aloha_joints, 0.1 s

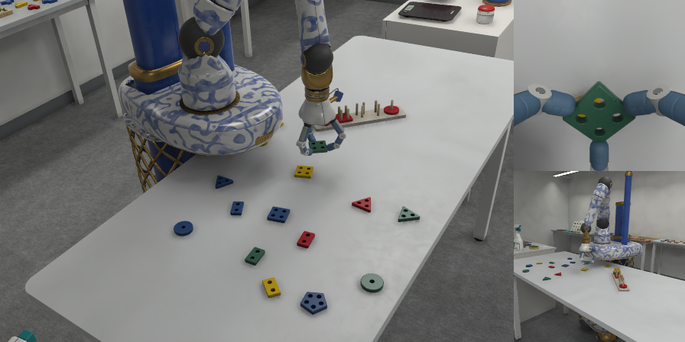R joints -61 33 -34 141 57 20 0, 309 144 65, 0 -1 -100, 92 -40 0, 47, tips 0 -31 134, 27 15 134, -28 16 134. Torso joints 537. Base. Camera 1133 -716 833, -64 51 -57, 66 75 -7
[-1.071, 0.578, -0.586, 2.454, 1.003, 0.357, 0.002, 0.33, 0.000, -0.031, 0.134, 0.027, 0.015, 0.134, -0.028, 0.016, 0.134, 0.537, 0.000, 0.000, 0.000]

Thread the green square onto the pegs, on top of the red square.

[-1.260, 0.612, -0.616, 2.395, 0.986, 0.412, 0.166, 0.22, 0.000, -0.023, 0.131, 0.016, 0.010, 0.130, -0.016, 0.009, 0.129, 0.537, 0.000, 0.000, 0.000]
